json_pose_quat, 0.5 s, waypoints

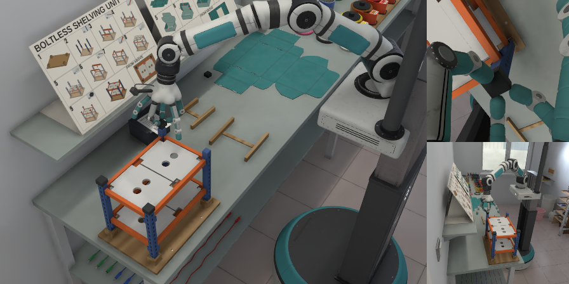R 565 531 290, -2 26 -97, 1 -97 -26, 26, tips 0 -21 132, 90 -29 145, 13 16 133, -13 17 132, -90 -29 145. Base. Camera -281 1459 1417, 41 -59 -70, -82 -58 1
{"arm": {"position": [0.565, 0.531, 0.290], "rotation": [0.129, -0.992, -0.008, 0.009], "gripper": 0.026, "thumb": [0.000, -0.021, 0.132], "index": [0.090, -0.029, 0.145], "middle": [0.013, 0.016, 0.133], "ring": [-0.013, 0.017, 0.132], "little": [-0.090, -0.029, 0.145]}, "base": [0.000, 0.000, 0.000]}

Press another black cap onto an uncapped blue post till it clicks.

{"arm": {"position": [0.564, 0.533, 0.285], "rotation": [0.103, -0.995, -0.015, 0.002], "gripper": 0.011, "thumb": [0.000, -0.017, 0.130], "middle": [0.011, 0.013, 0.130], "ring": [-0.013, 0.015, 0.132], "little": [-0.091, -0.029, 0.144]}}
